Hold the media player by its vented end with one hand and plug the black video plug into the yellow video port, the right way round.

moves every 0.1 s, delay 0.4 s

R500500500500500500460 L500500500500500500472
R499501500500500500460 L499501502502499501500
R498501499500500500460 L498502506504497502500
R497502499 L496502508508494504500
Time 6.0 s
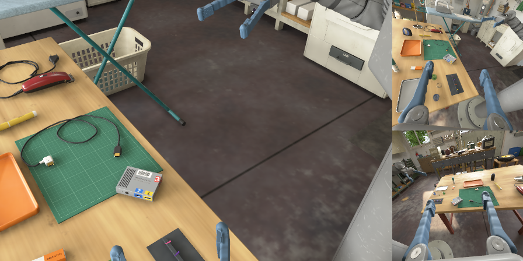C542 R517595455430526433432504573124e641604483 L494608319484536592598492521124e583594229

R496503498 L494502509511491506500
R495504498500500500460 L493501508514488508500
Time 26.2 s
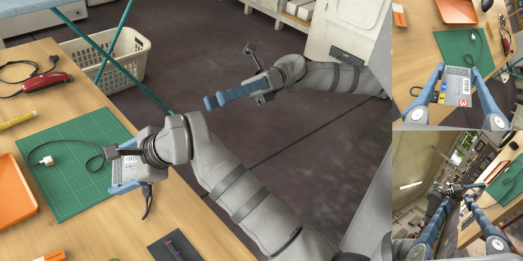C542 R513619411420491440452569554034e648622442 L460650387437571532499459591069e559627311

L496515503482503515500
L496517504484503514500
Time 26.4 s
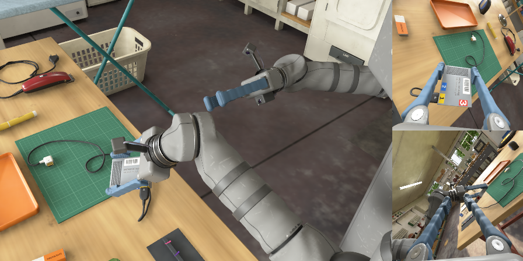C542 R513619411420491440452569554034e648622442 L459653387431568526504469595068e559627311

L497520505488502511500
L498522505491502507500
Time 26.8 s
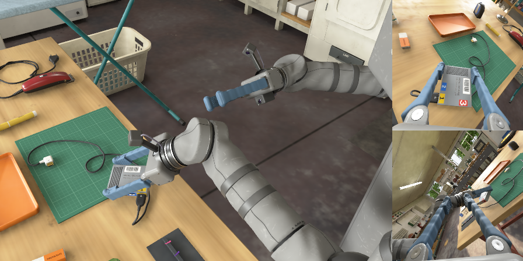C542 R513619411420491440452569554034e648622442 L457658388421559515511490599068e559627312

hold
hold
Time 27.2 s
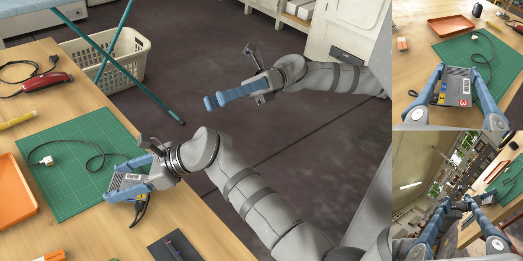C542 R513619411420491440452569554034e648622442 L457664390417555512513498599068e559626314

L501503500501500501525
hold
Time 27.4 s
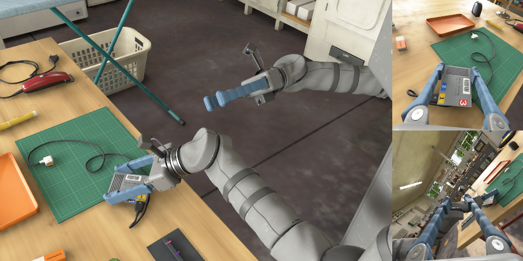C542 R513619411420491440452569554034e648622442 L457664390417555512514499599069e559626314

hold
L501502500500499500500
hold
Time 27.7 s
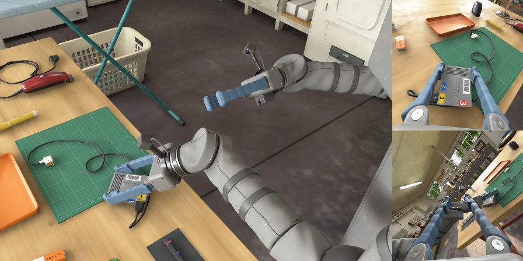C542 R513619411420491440452569554034e648622442 L456664390417555512514499599068e559626314

hold
L500500500
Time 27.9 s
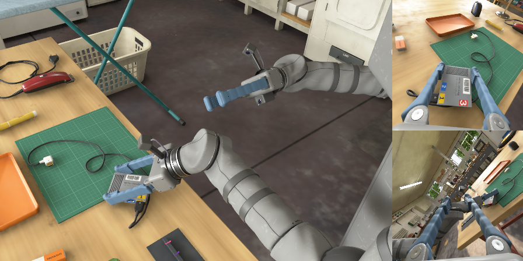C542 R513619411420491440452569554034e648622442 L457664390417555513514498599071e559626313

hold
hold
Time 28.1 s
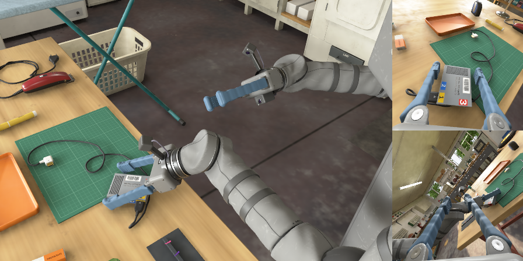C542 R513619411420491440452569554034e648622442 L457665390417555512514498599094e559626314

L504493499
L509484499
L516473498
L521465497
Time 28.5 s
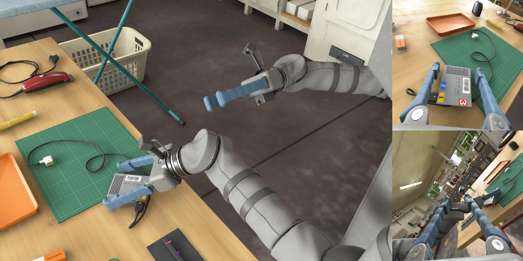C542 R513619411420491440452569554034e648622442 L457665390417555512513498599094e559626314

L523462496
L523462496
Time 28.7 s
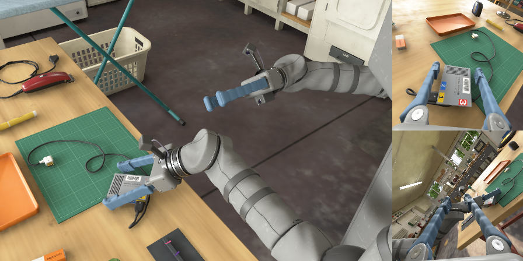C542 R513619411420491440452569554034e648622442 L457664390417555512513498599094e560627313

L519467496
L516474497
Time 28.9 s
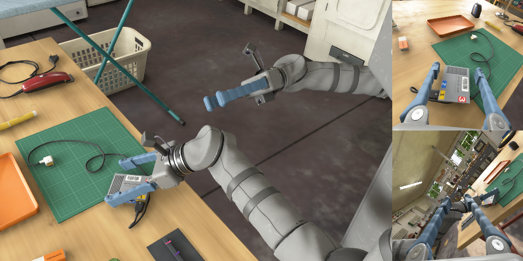C542 R513619411420491440452569554034e648622442 L460659390417555512513498599094e561628312

L511482498
L507489499
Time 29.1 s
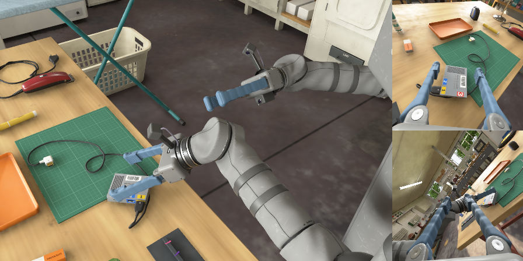C542 R513619411420491440452569554034e648622442 L464653389417555512514498599094e564629312

hold
hold
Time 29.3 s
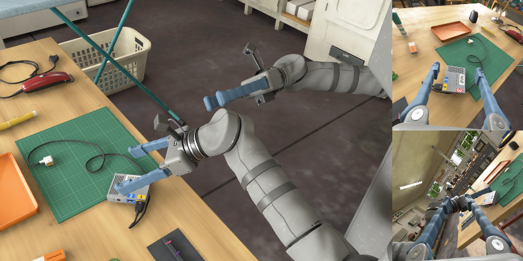C542 R513619411420491440452569554034e648622442 L467648388417555512514498599094e566630312

L500499500
hold
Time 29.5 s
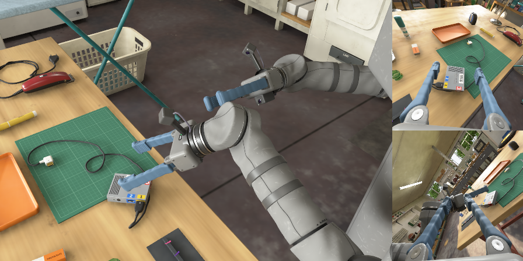C542 R513619411420491440452569554034e648622442 L469645388417555512513498599094e566630312

hold
hold
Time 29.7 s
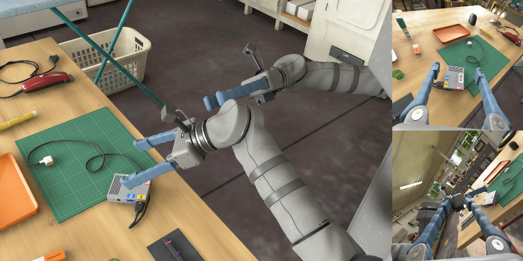C542 R513619411420491440452569554034e648622442 L469644388417555512513498599094e567630312

hold
hold
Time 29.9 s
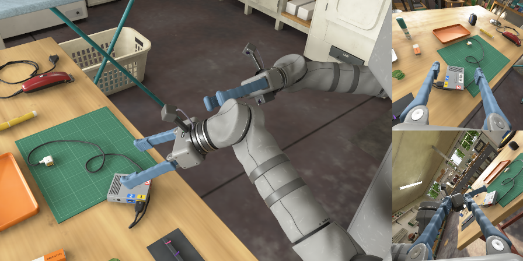C542 R513619411420491440452569554034e648622442 L469644388417555512513498599094e567630312

hold
hold
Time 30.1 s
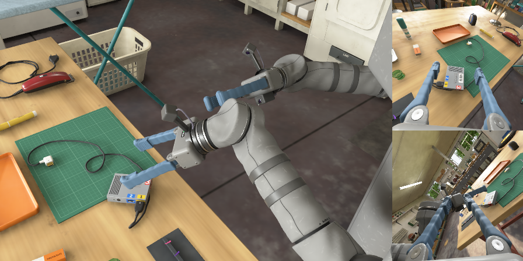C542 R513619411420491440452569554034e648622442 L469644388417555512513498599094e567630312

hold
hold
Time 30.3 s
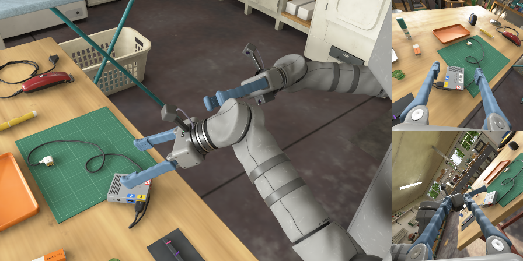C542 R513619411420491440452569554034e648622442 L469644388417555512513498599094e567630312

hold
hold
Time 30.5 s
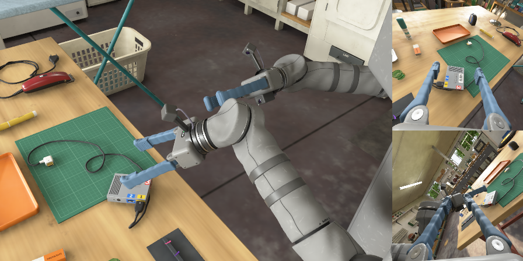C542 R513619411420491440452569554034e648622442 L469644388417555512513498599094e567630312

done
